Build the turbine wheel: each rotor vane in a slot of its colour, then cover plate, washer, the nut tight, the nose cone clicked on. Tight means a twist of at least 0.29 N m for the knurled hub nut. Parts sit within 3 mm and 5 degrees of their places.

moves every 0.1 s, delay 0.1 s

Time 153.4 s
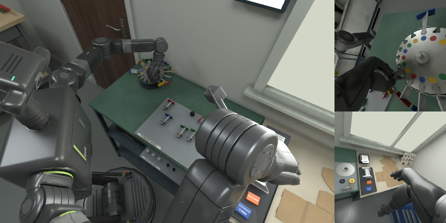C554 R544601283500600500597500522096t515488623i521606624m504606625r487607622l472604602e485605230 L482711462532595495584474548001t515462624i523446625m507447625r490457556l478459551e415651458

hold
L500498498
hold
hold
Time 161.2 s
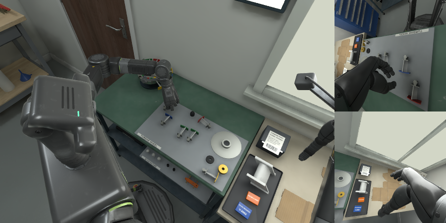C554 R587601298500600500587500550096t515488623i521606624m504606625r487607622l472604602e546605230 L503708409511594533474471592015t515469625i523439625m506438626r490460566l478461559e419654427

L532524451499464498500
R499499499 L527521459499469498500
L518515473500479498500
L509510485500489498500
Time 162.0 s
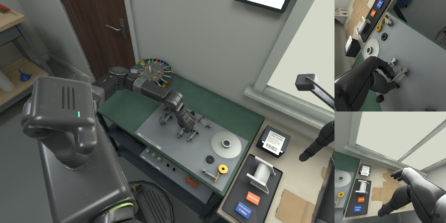C554 R587602298500600500587500550096t515488623i521606624m504606625r487607622l472604602e546605230 L519721384493594532424474559015t515469625i523438625m506438626r490460566l478461559e437667421

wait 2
L498500501
L497500502
L498500501
hold
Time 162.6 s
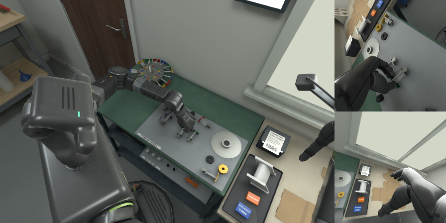C554 R587602298500600500587500550096t515488623i521606624m504606625r487607622l472604602e546605230 L519722384493594532424474559015t515469625i523438625m506438626r490460566l478461559e437667421

hold
hold
L498500497500497500500
L497502495500495500500
L497503494500494500500
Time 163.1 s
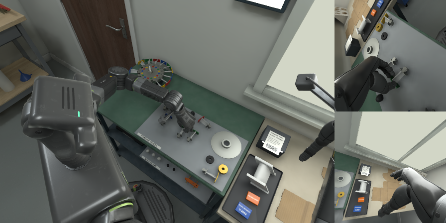C554 R587602298500600500587500550096t515488623i521606624m504606625r487607622l472604602e546605230 L519722384492594532423474558015t515469625i523438625m506438626r490460566l478461559e437667421

L498505495500494500500
L498511496
L498516498
L499514500
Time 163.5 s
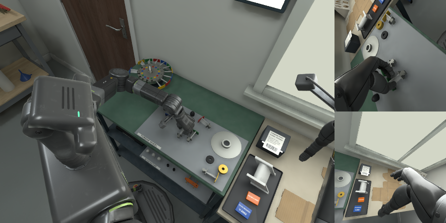C554 R587602298500600500587500550096t515488623i521606624m504606625r487607622l472604602e546605230 L518725382490594531419474552015t515469625i523438625m506438626r490460566l478461559e437669420

L500509500t500495500i500503500m500503500
Lt500493500i500505500m500506500
L499500500500501500500t500493500
L499499500500500500500t500493500i500505500m500506500
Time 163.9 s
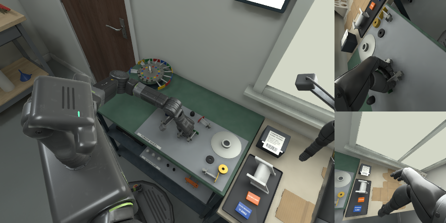C554 R587602298500600500587500550096t515488623i521606624m504606625r487607622l472604602e546605230 L518730382490594531419474552009t515465625i523441626m506441626r490460566l478461559e437671419

Lt500494499i500505500
Lt500499499i500506500m500501499
Lt501491497i500502499m500504498
Lt501484494i499504497m500507496r500500497l501500498
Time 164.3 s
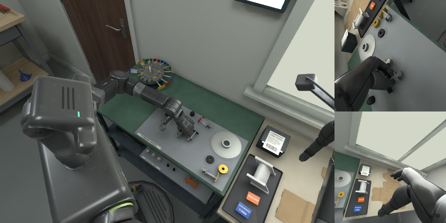C554 R587602298500600500587500550096t515488623i521606624m504606625r487607622l472604602e546605230 L518730381490594531419474552003t515462625i524445626m506444626r490460566l478461559e437671419

Lt502479493i498506497m499509496
Lt502481493i498507497r500500497l501500497
Li498508497r500500497
L499498500r500500497l501500498
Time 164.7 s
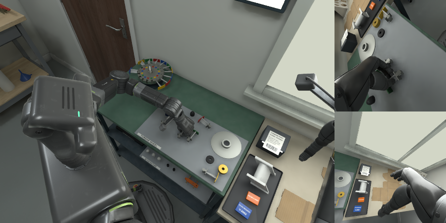C554 R587602298500600500587500550096t515488623i521606624m504606625r487607622l472604602e546605230 L518730382490594531419474552001t515460625i524444626m506444626r490460563l479461557e437671419

L499492500t502483494r500500497l500500498
L499483501500499500500
L498472503500496500500r500499497l500500498
L496464506500491500500
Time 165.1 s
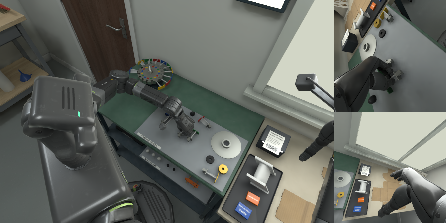C554 R587602298500600500587500550096t515488623i521606624m504606625r487607622l472604602e546605230 L518727382489594531419474552001t515460625i523444626m506444626r490460560l479461555e437670420

L493461513500481500500r500499498l500499498e496482509
L489461521500471500500
L485469528500463500500
L483478532500458500500i498509496r499499499l500499499
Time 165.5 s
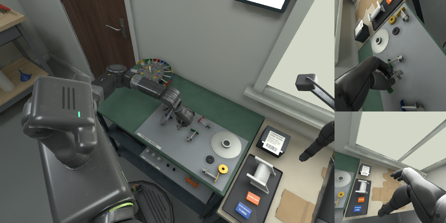C554 R587602298500600500587500550096t515488623i521606624m504606625r487607622l472604602e546605230 L515712387482595527408474529001t515460625i523444626m506444626r490459557l479460552e435663423

L483488534501455500500
L483495534501455501500
L482499534500455501500r500499499l500499499
L481500534500455500500
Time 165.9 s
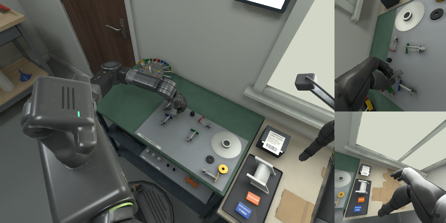C554 R587602298500600500587500550096t515488623i521606624m504606625r487607622l472604602e546605230 L507706400469595511409474468001t515460625i523444625m506444626r490458557l478459552e430662425

L481499534501455500500e492498502
L481499534501455500500e494497502
L480499534500455501500
L480499534500455501500e495495502
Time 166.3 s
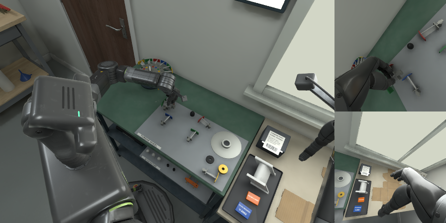C554 R587602298500600500587500550096t515488623i521606624m504606625r487607622l472604602e546605230 L499706414469595490448474419001t515460625i523444625m506445626r490458556l478458551e426661425

L480499533500455500500e494484505
L480499533501455500500e494479506
L479498533501455501500e494478506
L479498532500455501500e495479505
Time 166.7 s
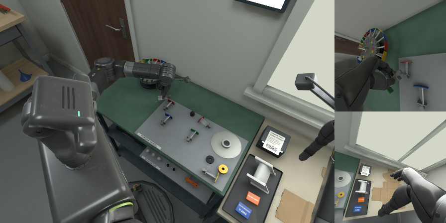C554 R587602298500600500587500550096t515488623i521606624m504606625r487607622l472604602e546605230 L491706428482594472509474404001t515460625i523444625m506445626r490458556l478458551e424656427

L479498532500455500500e494486503
L479498532501455500500t501483494r500499500e494490502
L479499532501455500500e496490502
L479498531500456500500
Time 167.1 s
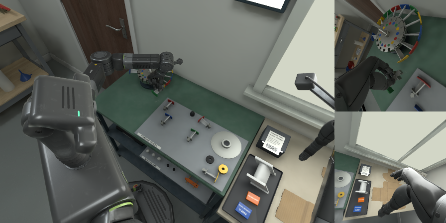C554 R587601298500600500587500550096t515488623i521606624m504606625r487607622l472604602e546605230 L483706441502594467566474430001t515460625i523444625m506445626r490457556l478458551e421649428

L479498529500457500500
L480499527500459500500
L485500522501466500500
L489502515501476500500
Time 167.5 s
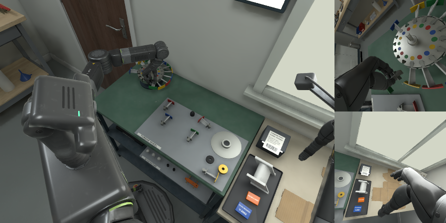C554 R587601298500600500587500550096t515488623i521606624m504606625r487607622l472604602e546605230 L475706455522594475595474484001t515460625i523444625m506445626r490457556l478458551e419648429

L494506508500486501500
L497508503500494500500
hold
L499500499501500500500
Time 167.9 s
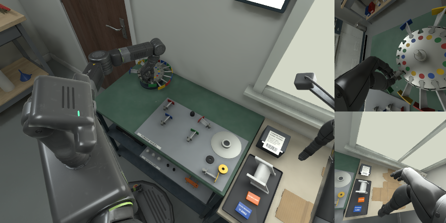C554 R587601298500600500587500550096t515488623i521606624m504606625r487607622l472604602e546605230 L472709460527594481596474507001t515460625i523444625m506445626r490457556l478458551e420650428

hold
hold
L500498499500500500500
hold
hold
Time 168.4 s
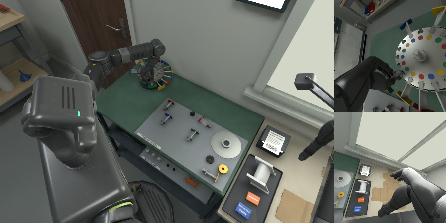C554 R587601298500600500587500550096t515488623i521606624m504606625r487607622l472604602e546605230 L472709460527595481596474507001t515460625i523444625m506445626r490457556l478458551e419650428

hold
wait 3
L498502499499501495500
L497504499497501491500
L497504499498501493500
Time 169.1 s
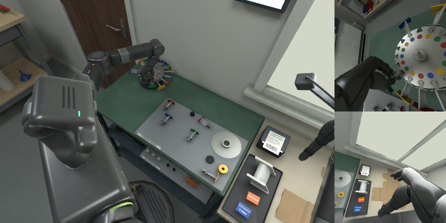C554 R587602298500600500587500550096t515488623i521606624m504606625r487607622l472604602e546605230 L472710460531593480595470507001t515460625i523444625m506445626r490457556l478458551e418650428

L499502499
L500502499500500499500
L500501499
L500500499
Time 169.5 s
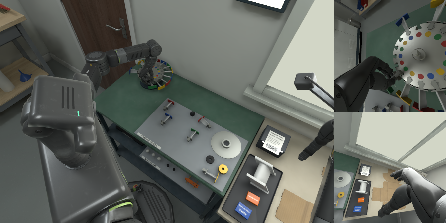C554 R587601298500600500587500550096t515488623i521606624m504606625r487607622l472604602e546605230 L472712460535591479594466507001t515460625i523445625m506445626r490457556l478458551e415650428

L500500499
L499501499
L499501500
Lt500483493i499507497m500509495
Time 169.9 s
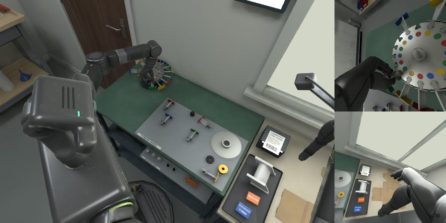C554 R587602298500600500587500550096t515488623i521606624m504606625r487607622l472604602e546605230 L472713460535591479594466507001t514460625i523445625m506444626r490457556l478458551e415651428

hold
hold
L499496500
L499493500
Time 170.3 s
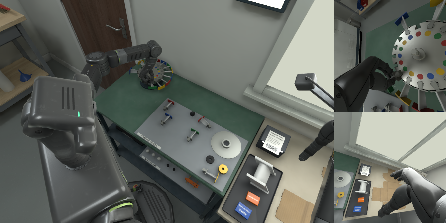C554 R587602298500600500587500550096t515488623i521606624m504606625r487607622l472604602e546605230 L472713460535591479594466507000t514460625i523445625m507445625r490457556l478458551e416651428

hold
L500496498
hold
Lt502483494i499507498
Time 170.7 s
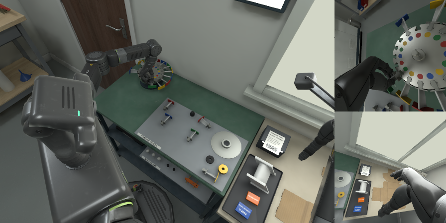C554 R587602298500600500587500550096t515488623i521606624m504606625r487607622l472604602e546605230 L472711460535591479594466507001t514460625i523445625m507444625r490457556l478458551e415650428

hold
hold
hold
L500498498
hold
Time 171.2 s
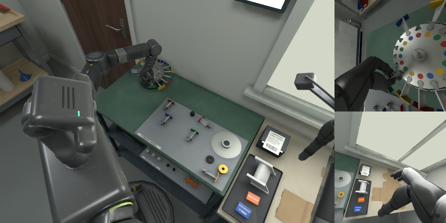C554 R587601298500600500587500550096t515488623i521606624m504606625r487607622l472604602e546605230 L472711460535591479594466507001t515460625i524445625m507445625r490457556l478458551e415650428

hold
hold
L499498498499498498500
L499497498498497495500
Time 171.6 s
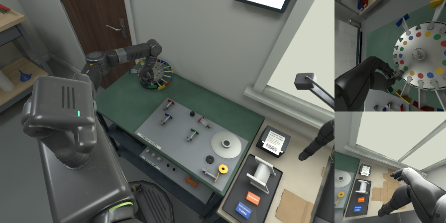C554 R587602298500600500587500550096t515488623i521606624m504606625r487607622l472604602e546605230 L472711460535591479594466507001t515460625i524445625m507445625r490457556l478458551e415650428

L498498498
L498500499
L500501499
L500501499
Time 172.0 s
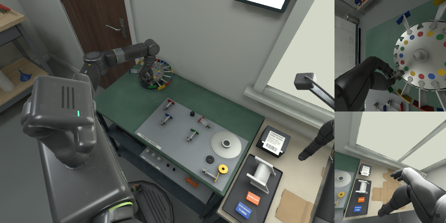C554 R587601298500600500587500550096t515488623i521606624m504606625r487607622l472604602e546605230 L472711459539589478592462510001t515460625i524445625m507445625r490457556l478458551e413650428

L500500499
L500500499
L500500499
L499501499
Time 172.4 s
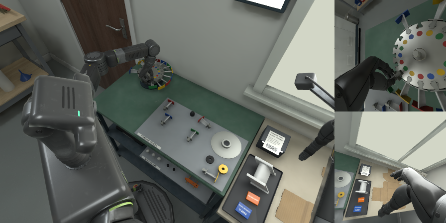C554 R587602298500600500587500550096t515488623i521606624m504606625r487607622l472604602e546605230 L472712460539589478592462510001t515460625i524445625m507445625r490457556l478458551e414651428

hold
hold
hold
L499500499
L499503499
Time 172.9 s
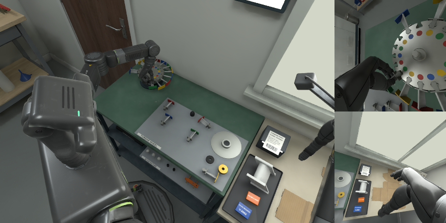C554 R587602298500600500587500550096t515488623i521606624m504606625r487607622l472604602e546605230 L472713460539589478592462510001t515460625i524445625m507445625r490457556l478458551e414651428

L499506499500499500500
L500507500
L500506500t502482494m499509496
L499504499t502487496i499506498m499507497
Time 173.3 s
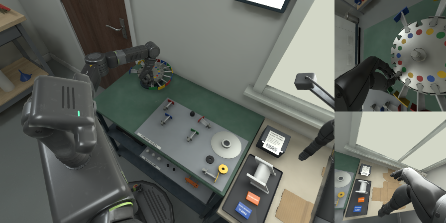C554 R587602298500600500587500550096t515488623i521606624m504606625r487607622l472604602e546605230 L472716460539589478592462511001t515460625i524445625m507445625r490457556l478458551e414652428

Lt501495498i500502499m500502499
L499499499501501499500t500501500i500499500m500499500
Lt500501500i500498500
L499499500500500500500t500502500i500498500m500498500
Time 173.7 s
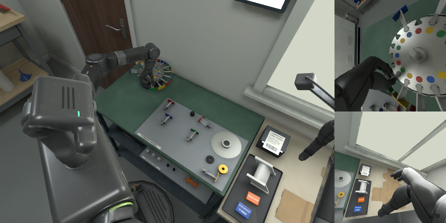C554 R587602298500600500587500550096t515488623i521606624m504606625r487607622l472604602e546605230 L472717460540589478592462510003t515462625i524444625m507444626r490457556l478458551e414652428

Lt500502500i500498500m500498500
Lt500506499i500495500m500495499r500501501l500501501
Lr500500503l500500503
Lr500501504l500501503
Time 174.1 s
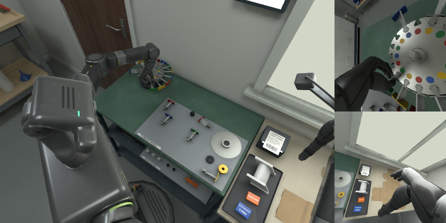C554 R587602298500600500587500550096t515488623i521606624m504606625r487607622l472604602e546605230 L472717460540589478592462510009t515465625i524441625m507441626r490457556l478458551e414652428

L500497498r500503504l501502506
L500492498r500502505l501501503
L500486499r500500504l500500503
L499480499r500500504l500500502
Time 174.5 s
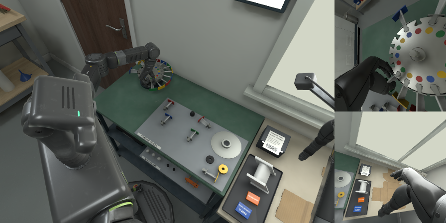C554 R587602298500600500587500550096t515488623i521606624m504606625r487607622l472604602e546605230 L472716460540589478592462510016t515469624i524438625m507438625r490460562l478460557e414652428

L500477499500502500500r500500502e500490502
L502482497500509500500r500500502
L505490494500517501500r500500501
L508496492500528501500l501501501
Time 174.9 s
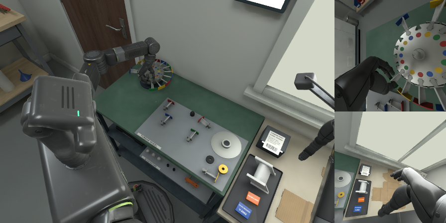C554 R587601298500600500587500550096t515488623i521606624m504606625r487607622l472604602e546605230 L473709460539589476592461505016t515469624i524438625m507438625r490460565l478460558e414649428

L511498490501537501500
L512499488501542501500
L512499487502544501500
L513498487502545501500e503496500
